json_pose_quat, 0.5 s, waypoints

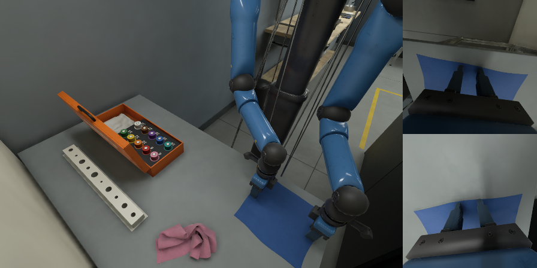R 339 122 15, 0 0 -100, -100 7 0, 35. L 353 344 15, 0 0 -100, 100 -6 0, 32. Base. Camera 808 189 701, -58 -44 -69, -64 77 4
{"right": {"position": [0.339, 0.122, 0.015], "rotation": [0.000, -0.683, 0.731, -0.002], "gripper": 0.035}, "left": {"position": [0.353, 0.344, 0.015], "rotation": [0.001, -0.729, -0.685, 0.002], "gripper": 0.032}, "base": [0.000, 0.000, 0.000]}

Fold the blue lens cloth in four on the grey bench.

{"right": {"position": [0.339, 0.122, 0.009], "rotation": [0.002, -0.684, 0.730, -0.003], "gripper": 0.033}, "left": {"position": [0.353, 0.344, 0.009], "gripper": 0.035}}
